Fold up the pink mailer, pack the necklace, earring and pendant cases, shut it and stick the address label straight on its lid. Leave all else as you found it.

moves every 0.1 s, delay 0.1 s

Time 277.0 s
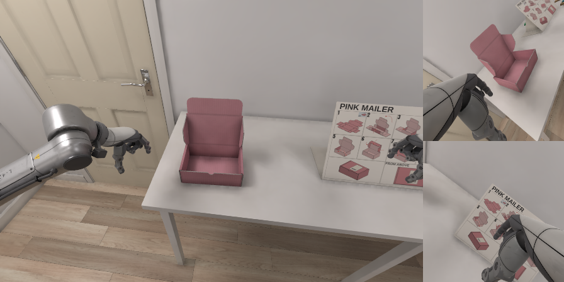C542 R645612346497600506509494599047t512508634i516594636m507547580r489544571e657571230 L440617359501600501445502416059t510500634i516398635m507453580r489456571e362590279

R557492493498504498500 L442485498501488500500
R557492493498504499500 L443485498501488501500e486482469
R557493493498503499500 L445486497500488501500e490486473
R558493492498503498500 L454489498500490500500
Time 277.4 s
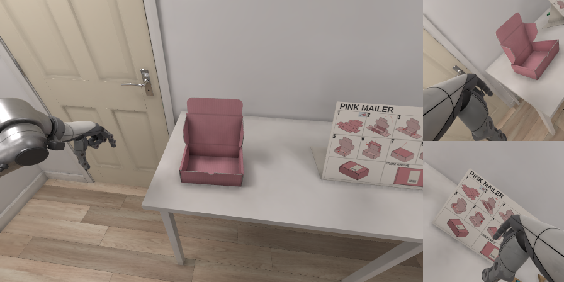C542 R671609343498600503515497599047t512508634i516594636m507547580r489544571e658564229 L415610359502600503461503408058t510500634i516398635m507453580r489456571e353580263

R556493493498504498500 L466491498500492501500
R546494494498503499500 L481495499
R533496496499502499500
R518498498 L499500499
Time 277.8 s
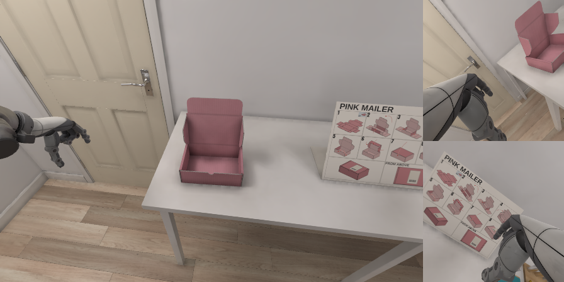C542 R694606340499600500519500598047t512508634i516594636m507547580r489544571e658562234 L399607358501600503472503404058t510500634i516398635m507453580r489456571e351576256

hold
R499499498
hold
hold
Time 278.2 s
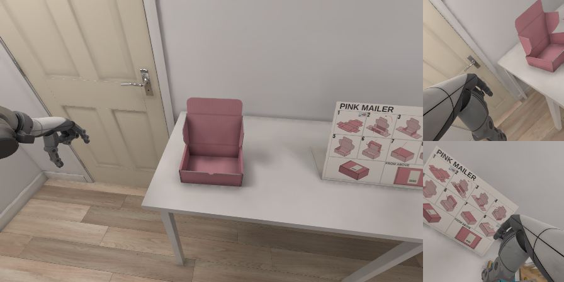C542 R699606340500600500520500598047t512508634i516594636m507547580r489544571e657563236 L399607358501600503472503404058t510500634i516398635m507453580r489456571e351576256

hold
hold
L498500499
hold
hold
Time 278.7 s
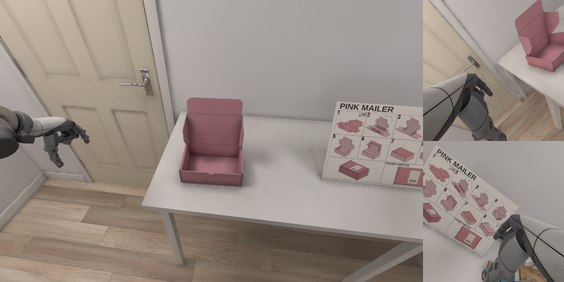C542 R699606340500600500520500598047t512508634i516594636m507547580r489544571e657563236 L399607358501600503472503404058t510500634i516398635m507453580r489456571e351576256

hold
B500499500
B500495500
B501490500
B501484500
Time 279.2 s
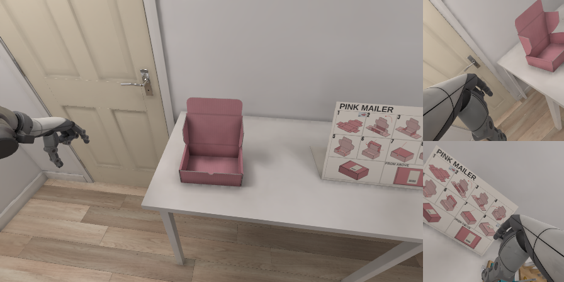C542 R699606340500600500520500598047t512508634i516594636m507547580r489544571e658563236 L399607358501600503472503404058t510500634i516398635m507453580r489456571e352576256

B501478499
B502473499
B502468500
B502462500
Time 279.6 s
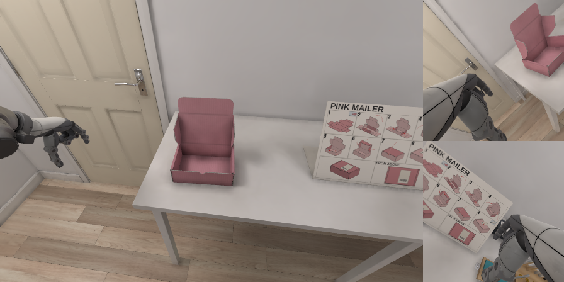C542 R699606340500600500520500598047t512508634i516594636m507547580r489544571e658563236 L399607358501600503472503404058t510500634i516398635m507453580r489456571e352576256

B502457499
B503454499
B503450499
B503445499
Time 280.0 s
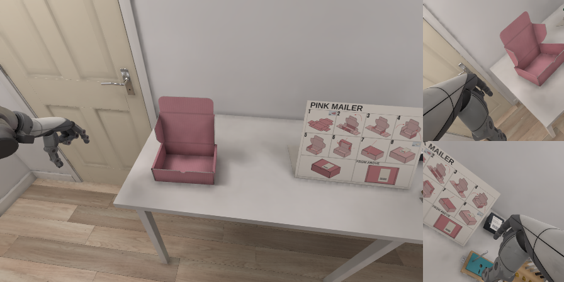C542 R699606340500600500520500598047t512508634i516594636m507547580r489544571e658563236 L399607358501600503472503404058t510500634i516398635m507453580r489456571e351576256

B504441499
B504438498
B504435498
B504434499
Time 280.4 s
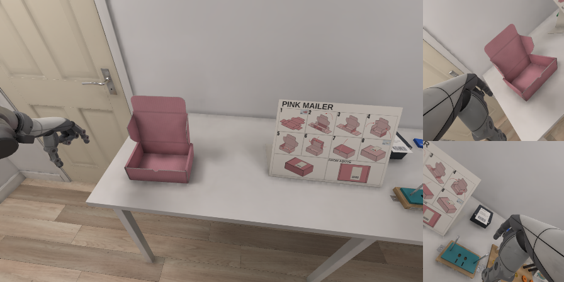C542 R699606340500600500520500598047t512508634i516594636m507547580r489544571e658563236 L399607358501600503472503404058t510500634i516398635m507453580r489456571e352576256

B504431499
B504430498
B504429498
B504428499
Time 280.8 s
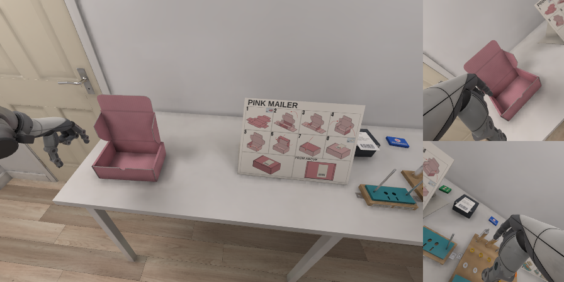C542 R699606340500600500520500598047t512508634i516594636m507547580r489544571e658563236 L399607358501600503472503404058t510500634i516398635m507453580r489456571e351576256

B504427499
B504428499
B504429498
B504430498
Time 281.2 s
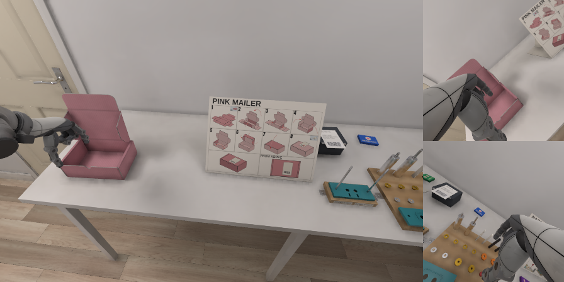C542 R699606340500600500520500598047t512508634i516594636m507547580r489544571e657563236 L399607358501600503472503404058t510500634i516398635m507453580r489456571e351576256

B505432499
B504434499
B504436499
B504440499
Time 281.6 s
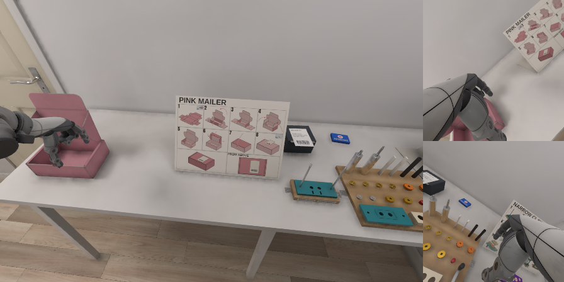C542 R699606340500600500520500598047t512508634i516594636m507547580r489544571e660563235 L399607358501600503472503404058t510500634i516398635m507453580r489456571e354576256

B503443499
B503446499
B503450499
B503455499
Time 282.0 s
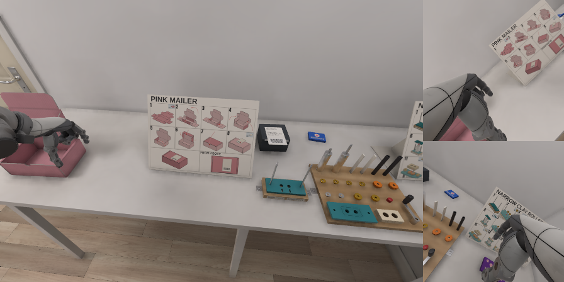C542 R699606340500600500520500598047t512508634i516594636m507547580r489544571e657563236 L399607358500600503472503404058t510500634i516398635m507453580r489456571e351576256

B502459499
B502464499
B502470499
B501475499
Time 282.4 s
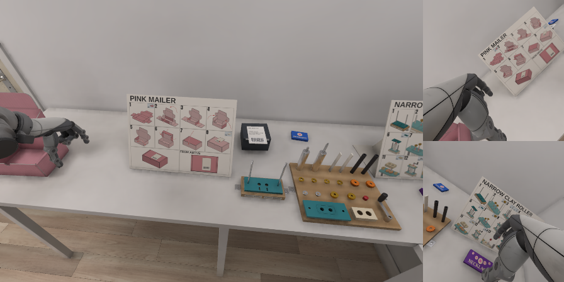C542 R699606340500600500520500598047t512508634i516594636m507547580r489544571e657563236 L399607358500600503472503404058t510500634i516398635m507453580r489456571e350576256

B501480500
B501486500
B501492500
hold
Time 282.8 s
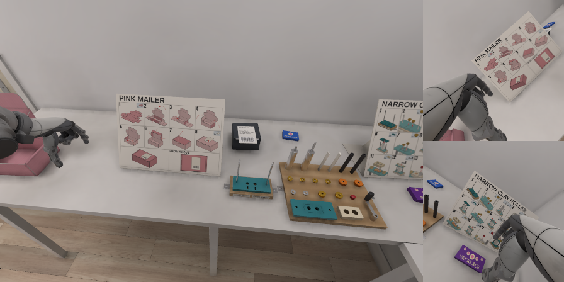C542 R699606340500600500520500598047t512508634i516594636m507547580r489544571e657563236 L399607358500600503472503404058t510500634i516398635m507453580r489456571e350576256

hold
hold
hold
hold
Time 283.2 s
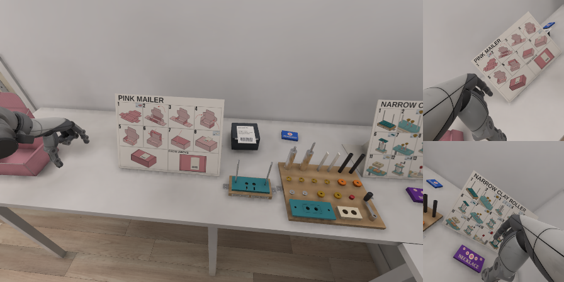C542 R699606340500600500520500598047t512508634i516594636m507547580r489544571e658563236 L399607358501600503472503404058t510500634i516398635m507453580r489456571e351576256

hold
Rt500497500i501504500m500500505r500499502
Rt499492501i504509501m499507527r500499517
Rt498489500i506511500m498533548r498514544
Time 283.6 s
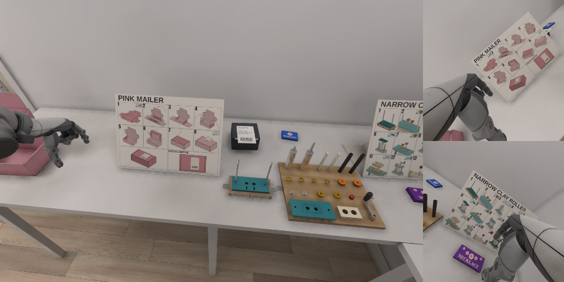C542 R699606340500600500520500598048t511507634i516595636m507547581r489543572e657563236 L399607358501600503472503404058t510500634i516398635m507453580r489456571e351576256

Rt498487499i506510500m501560547r498547556
Rt498490498i502506499m503551528r499564542
Ri502505499m500529507r501551516
Rm500515499r502529500
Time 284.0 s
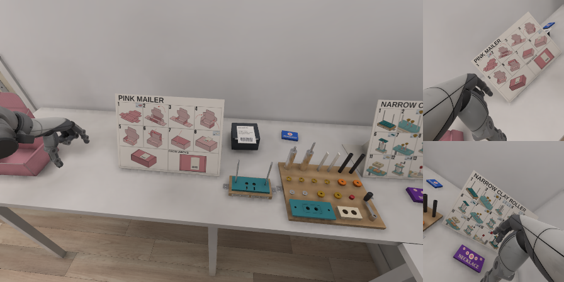C542 R699606340500600500520500598095t509493634i523610636m507598636r487583631e657563236 L399607358501600503472503404058t510500634i516398635m507453580r489456571e351576256

Rm499510500r501512498
hold
R499501499t501505501i501501500m500496500r500498500
R500511502t501509501i501498500m500491500r500493500
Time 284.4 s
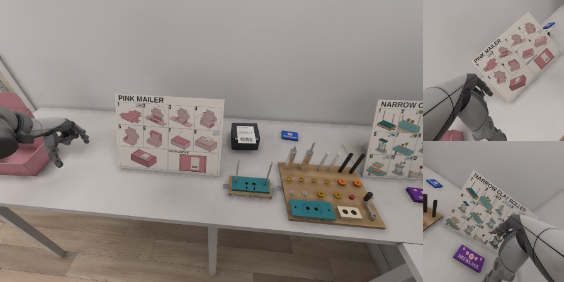C542 R699606340500600500520500598104t509490633i524609636m507612636r489612632e657563236 L399607358501600503472503404058t510500634i516398635m507453580r489456571e351576256

R500523506t502511501i500494500m500489500r500490500
R501536511500499500500t502511500i500491499m500489500r500490500
R501546514t501504500i500491499m500495500r500490500
R501550514500499499500t501504500i500492500m500495500r500496500
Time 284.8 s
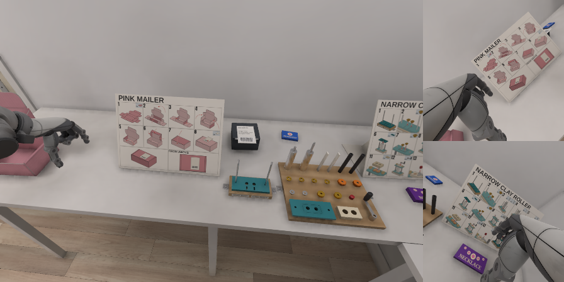C542 R699616343499600500520500598084t511502634i525603636m507601636r489602632e656569240 L399607358501600503472503404058t510500634i516398635m507453580r489456571e351576256

R501548513500499499500t500503500i500496500m500497500r500496500
R501538510t500503500i500499500m500499500
R500526507501499499500t500507500i500497500m500499500
R499512502t500501500i500499500
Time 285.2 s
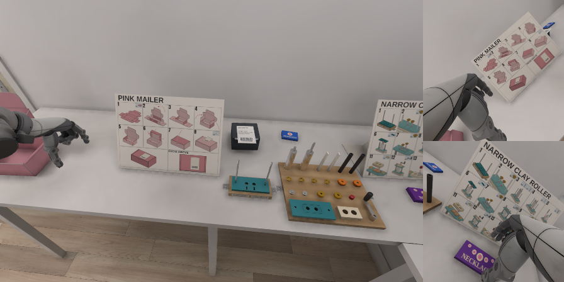C542 R700638349499600500518501598073t511507634i525596635m507596636r489596632e651582250 L399607358501600503472503404058t510500634i516398635m507453580r489456571e351576256

R499502500t500506500i500496500m500497500
R500498499500500500500t500498500i500501500m500499500
Ri500501500
R499499499
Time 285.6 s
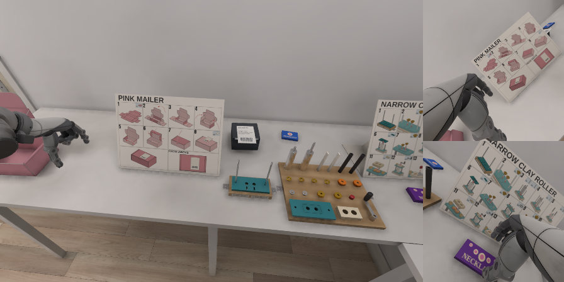C542 R700640350500600500518500598067t512511634i525593635m506594636r489595632e651582251 L399607358501600503472503404058t510500634i516398635m507453580r489456571e351576256

R499503499
R500515499t500499500
R501527499
R501534499
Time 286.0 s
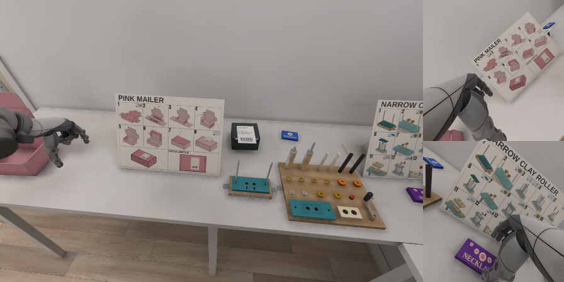C542 R700643350500600500518500598071t512508634i525595635m506595636r489595632e650584252 L399607358501600503472503404058t510500634i516398635m507453580r489456571e351576256

R500532499
R499522498
R499511498
R500503498
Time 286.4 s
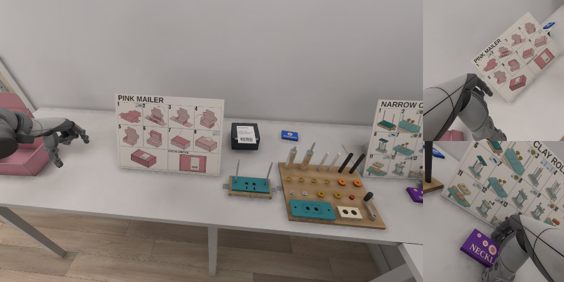C542 R700657349500600500518500598071t512507634i525595635m507595635r489595632e646590255 L399607358501600503472503404058t510500634i516398635m507453580r489456571e351576256

hold
hold
Rt500502500i500498500m500498500r500498500
Rt501504500i500495500m500495500r500496500
Rr500496500
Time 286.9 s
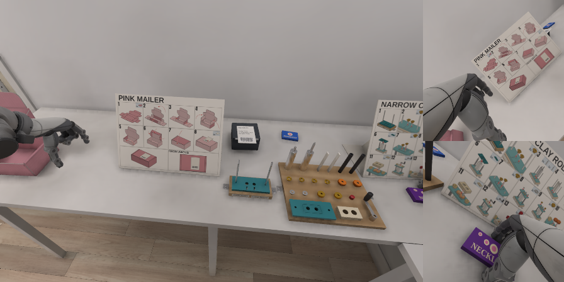C542 R701657350500600500518500598071t512508634i525595635m507595635r489595632e647590256 L399607358501600503472503404058t510500634i516398635m507453580r489456571e351576256

Rt501504500i500495500m500495500r500495500
Rt501504500i500495500m500495500r500495500
Rt501504500i500495500m500495500r500495500
Rt501504500i500495500m500495500r500495500
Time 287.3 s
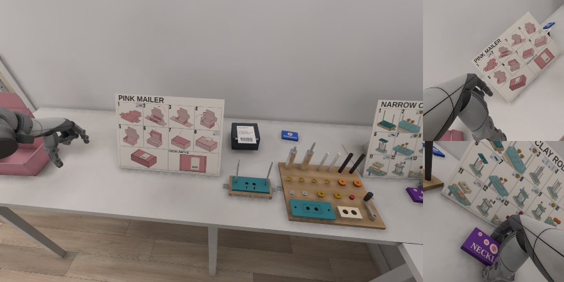C542 R701657350500600500518500598062t512512634i525589635m507590635r489589632e647590256 L399607358501600503472503404058t510500634i516398635m507453580r489456571e351576256

Rt501504500i500495500m500495500r500495500
Rt501504500i500495500m500495500r500495500
Rt500499500i500495500m500495500r500495500
Ri500495500m500501500r500500499
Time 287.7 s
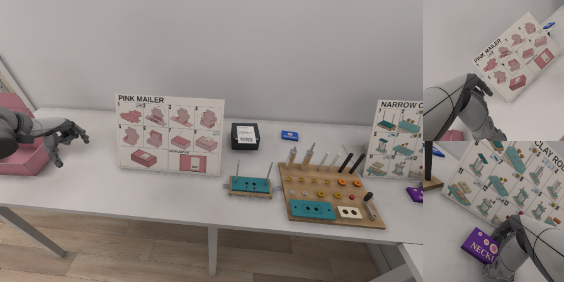C542 R701657350500600500518500598054t513515634i525585635m507584635r489583632e647590256 L399607358501600503472503404058t510500634i516398635m507453580r489456571e351576256

Ri500495500m500501500
Rt500501500i500495500r500501500
Ri500498500
Rt500506500i500497500m500499500
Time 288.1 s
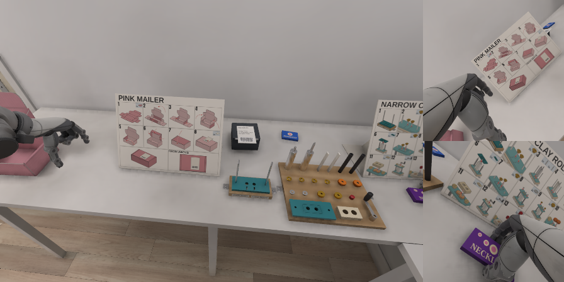C542 R701657350500600500518500598054t512513634i525583636m507584635r489583631e647590256 L399607358501600503472503404058t510500634i516398635m507453580r489456571e351576256

Rt501511499i499495499m500497499r500498500
Rt501515498i499492498m500496499
Rt501513498r500497499
Rt501513499i499490499m500496500
Rt500513499
Rt500513499r500498500
R499497499t500513498
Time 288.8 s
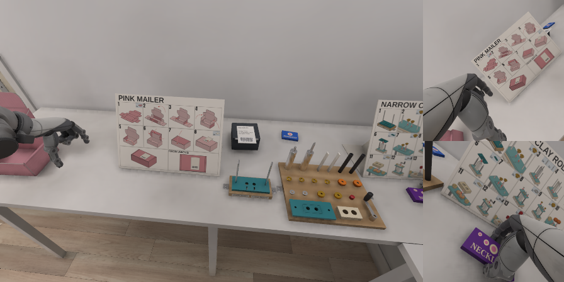C542 R701657350500600500518500598050t513516634i525582635m507582635r489582631e647590256 L399607358501600503472503404058t510500634i516398635m507453580r489456571e351576256

R499486499t500514498
R496473499t500514498
R481464499t500514498
R463463499t500514498e513485471
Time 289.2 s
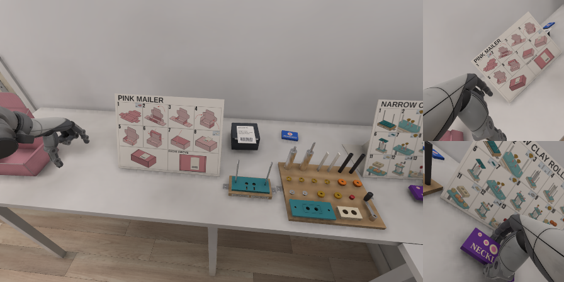C542 R700652349500600500518500598050t513516634i525582636m507582635r489582631e648588253 L399607358501600503472503404058t510500634i516398635m507453580r489456571e351576255

R450467499t500514498
R444473499500499501500t500514498
R442476500t500514498
R441478500500499501500t500514498
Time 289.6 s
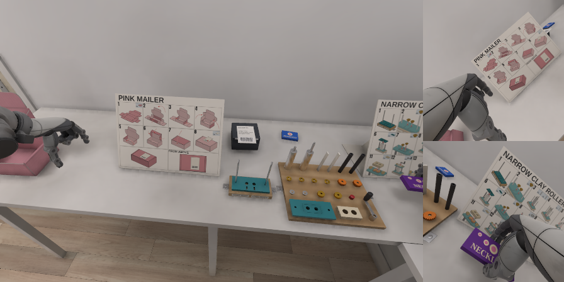C542 R681637350501600500517500598050t513516634i525582636m507582635r489582631e653582241 L399607358501600503472503404058t510500634i516398635m507453580r489456571e351576256

R440479500t500513498
R440481500500499501500t500513498
R440481501t500514498
R440482501500499501500t499514498
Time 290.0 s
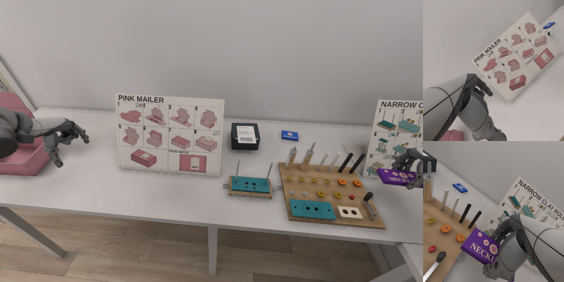C542 R655629350501600500517500599050t513516634i525581636m507582635r489582631e654582237 L399607358501600503472503404058t510500634i516398635m507453580r489456571e351576256

R440483501t499514498
R440483501500499501500t499514498
R439483501t499514498
R439484501499498501500t499514498i500492498
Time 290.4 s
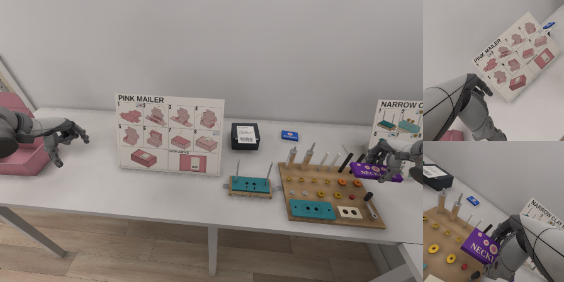C542 R629621351501600500516499599050t513516634i525581636m507582635r489582631e652585242 L399607358501600503472503404058t510500634i516398635m507453580r489456571e351576256

R440484501t499514498
R440484501t499514499
R440485501t499514498
R440486501500499500500t499514498
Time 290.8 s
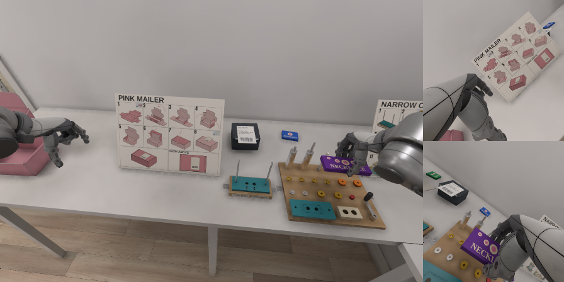C542 R602614352500600500514500599050t513516634i525581635m507582635r489582631e647590256 L399607358501600503472503404058t510500634i516398635m507453580r489456571e351576256

R440486500t499514498i499492499
R440486500500499501500t499514498
R440487499t499514498
R439489498500498501500t499513498
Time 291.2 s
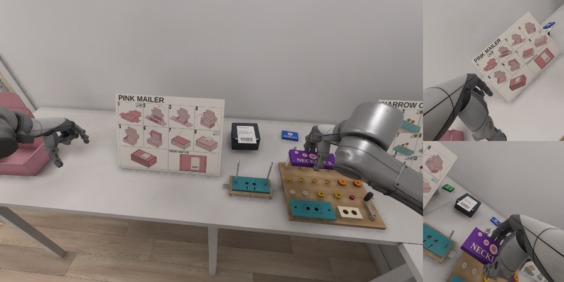C542 R575609353500600500514500599050t513516634i525582635m507582635r489582631e635594276 L399607358501600503472503404058t510500634i516398635m507453580r489456571e351576256

R439491498t499513498e467488545
R440493498t499513498e476466545
R441495498t499514498e475456545
R440499498499499501500t499514498e470455543
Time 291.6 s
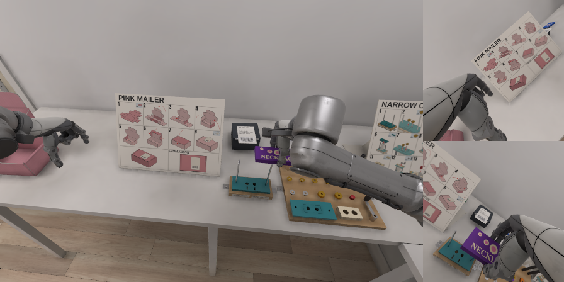C542 R545605352501600500512500599050t513516634i525582635m507582635r489582631e618584301 L399607358501600503472503404058t510500634i516398635m507453580r489456571e352576256

R440504498499498501500t498514498e465462538
R441508499t498514498e456475533
R443514500500499501500t498513498m500496499e451495526
R445521502t498514498e451511518
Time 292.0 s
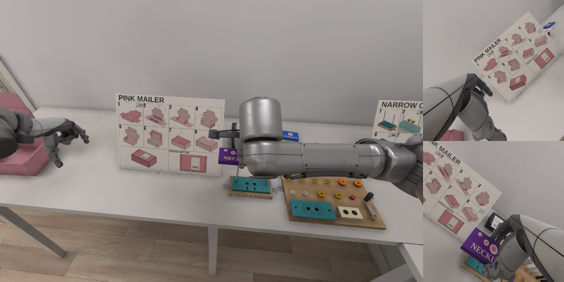C542 R521607352501600500511500599050t513516634i525582635m507582635r489582631e605573314 L399607358501600503472503404058t510500634i516398635m507453580r489456571e352576255

R448529506500499501500t498514498e452517512
R454532508t498514498e458518507
R467529508501499501500t498514498e469515503
R479522507t498514498
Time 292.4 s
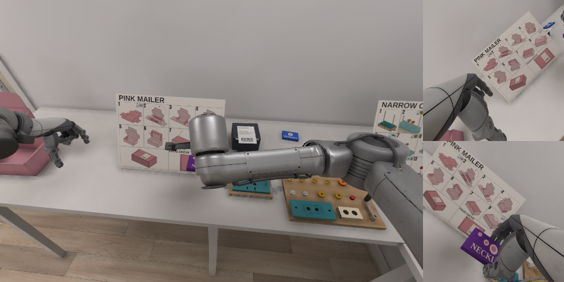C542 R498619355501600499510501600050t513516634i525581635m507582635r489582631e584578320 L400607358501600503472503404058t510500634i516398635m507453580r489456571e352576255

R491512504t498514498
Rt498514498
Rt498514498i500492499
R501499499500500501500t498514498
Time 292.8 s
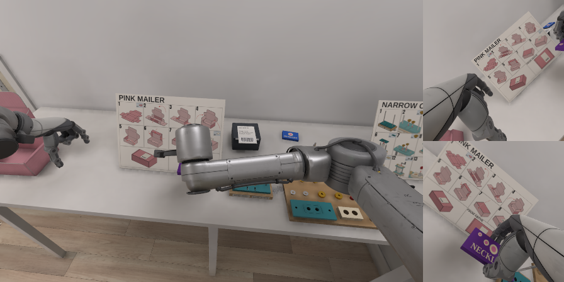C542 R492625357501600500509500600050t513516634i525581635m507582635r489582631e579581320 L400607358501600503472503404058t510500634i516398635m507453580r489456571e352576255

R501499499t498514498
Rt498514498
R502499499t498514498
R503499499t498514498
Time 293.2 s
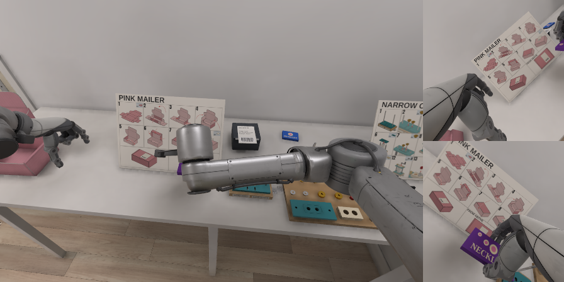C542 R492625357500600500509500600050t513516634i525581635m507582635r489582631e579581320 L400607358501600503472503404058t510500634i516398635m507453580r489456571e352576255

R503498499t498514498
Rt498514498
Rt498514498
Rt498514498
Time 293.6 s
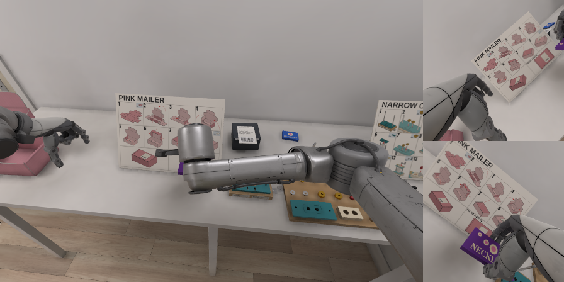C542 R493624357500600500509500600050t513516634i525581635m507582635r489582631e579581320 L400607358501600503472503404058t510500634i516398635m507453580r489456571e352576255

Rt498514498 B500501500
Rt498514498 B500504500
Rt498514498 B499508500
Rt498514498 B499513500
Rt498514498 B499518501
